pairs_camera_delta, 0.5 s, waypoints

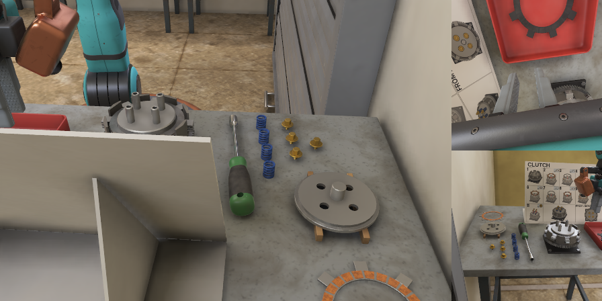R -271 -50 505, -1 80 61, -1 -61 80, 24. Camera 391, 0 -79 -61

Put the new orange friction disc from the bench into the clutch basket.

position x=+132 y=+15 z=-41 rotation rx=+0.4 ry=-49.1 rz=-37.6
